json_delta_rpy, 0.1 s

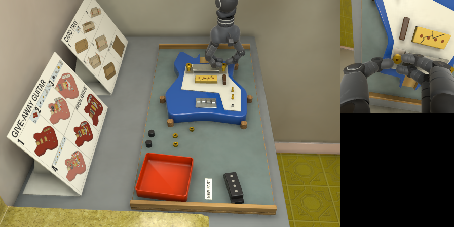R 752 -420 82, -1 0 -100, 90 43 -1, 10, tips 0 -19 158, 15 18 160, -15 8 159. Base. Camera 490 762 911, 29 -68 -67, -93 -35 -5

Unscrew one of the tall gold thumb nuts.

{"arm": {"position": {"x": 1.5, "y": 1.7, "z": 0.7}, "rotation": {"roll": 0.2, "pitch": 0.1, "yaw": 10.4}, "grip": 0.00, "index": {"index_x": 0.0, "index_y": -1.2, "index_z": 0.6}}}
